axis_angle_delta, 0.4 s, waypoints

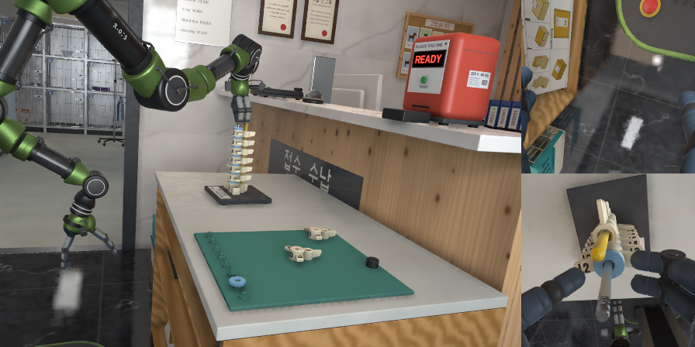R 614 206 995, 11 3 -99, -4 -100 -4, 37, tips 0 -28 133, 12 26 134, -12 26 133. L 165 227 548, 24 2 -97, -97 -7 -24, 126, tips 0 75 145, 12 -74 147, -12 -74 147. Base. Camera 172 -1076 1118, 38 90 -21, 93 -36 9

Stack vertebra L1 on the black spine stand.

right gripper: 12.6; thumb: 0.0 -4.6 1.3; index: 0.0 4.3 1.4; middle: 0.0 4.4 1.4
left position: 0.0 0.0 0.0; rotation: 0.96 -0.27 -0.02 0.1
base: 0.0 0.0 0.0
